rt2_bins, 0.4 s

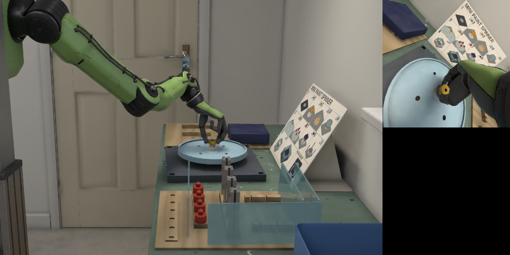R 467 -588 98, -17 -4 -99, 20 -98 0, 24, tips 15 26 125, 24 64 126, 6 65 125, -10 43 56. Base. Camera -1298 -685 627, 96 9 -27, 10 -99 1

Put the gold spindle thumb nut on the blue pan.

0 128 128 128 128 128 128 170 128 125 128 128 132 128 128 130 128 128 127 129 128 128 128
